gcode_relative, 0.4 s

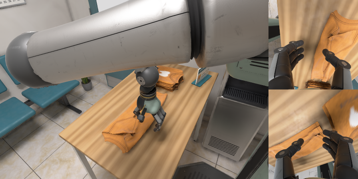R 520 -136 130, -1 0 -100, -39 -92 0, 54, tips 0 -37 145, 23 35 146, 0 35 146, -23 35 146. L 332 122 104, 0 -1 -100, 98 20 0, 53, tips 0 36 145, 23 -35 147, 0 -35 147, -23 -35 147. Base. Camera 84 481 618, 52 -60 -61, -79 -60 -8

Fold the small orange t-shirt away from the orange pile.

T1 G91 G1 X-0.6 Y0.7 Z-5.3 A0.2 B0.5 C5.6 S54.8
T2 G91 G1 X8.5 Y-41.2 Z1.9 A-0.1 B-0.3 C13.5 S54.4
